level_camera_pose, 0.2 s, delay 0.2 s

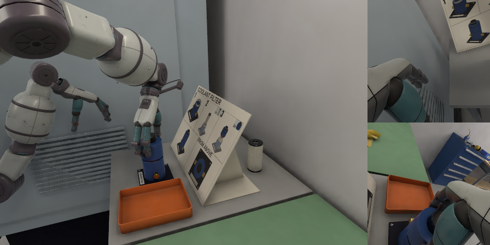R -137 353 706, -1 100 1, -32 1 -95, 71, tips 20 12 153, 30 103 154, 5 103 154. L -409 320 890, 0 100 0, -73 0 -68, 119, tips 21 14 152, 30 -130 154, 6 -130 154. Base. Camera 481, -3 36 93, 100 7 0
R466588427499600501468501405071t500500500i500500500m500500500 L398580472500600500427500432119t500500500i500500500m500500500 B500500500

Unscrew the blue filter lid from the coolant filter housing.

R466588427500600500551501414056t501517499i500486499m501492499
